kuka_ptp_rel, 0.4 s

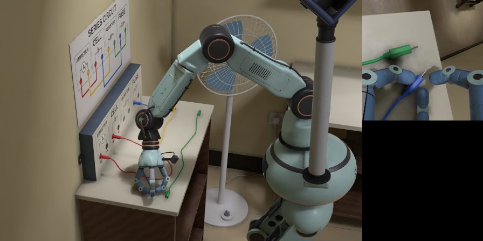R joints -18 45 96 -131 -44 110, 440 303 16, -18 53 -83, 69 67 27, 24, tips 0 -21 132, 16 10 132, -17 10 133. Torso joints 296. Base. Camera 86 1525 1122, 18 -82 -54, -97 -22 2

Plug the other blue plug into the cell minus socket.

PTP_REL {A1 3.05, A2 -0.58, A3 0.83, A4 2.28, A5 -3.40, A6 -4.21}
GRIP(23.9)
